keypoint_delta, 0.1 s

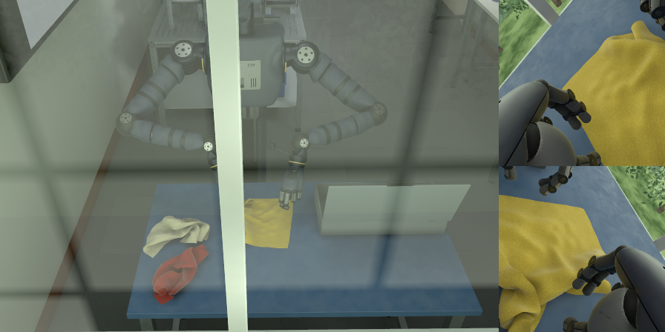R -78 1205 1387, 0 100 0, 61 0 -79, 34, tips 15 22 124, 24 71 126, 6 72 125, -10 40 66, -22 39 59. L 118 1205 1376, 0 100 0, 32 0 95, 34, tips 15 -22 124, 23 -72 125, 6 -72 125, -10 -40 66, -21 -39 60. Base. Camera 1272, -1 60 80, 100 2 0

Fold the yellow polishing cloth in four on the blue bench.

R494497472505500508494500490t500500500i501501500m500501500r500500500l500500500 L496496462497501500503500498t500501500i500500500r500500499l500500500 B500500500
